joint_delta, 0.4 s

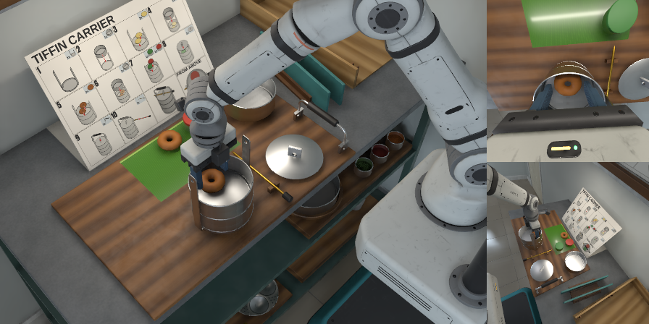R joints -40 30 106 0 43 41, 458 330 114, 0 0 -100, -1 -100 0, 62. Torso joints 504. Base. Camera -125 806 1105, 44 -43 -79, -70 -71 0

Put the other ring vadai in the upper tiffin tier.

R517473456500572483507 B500500500
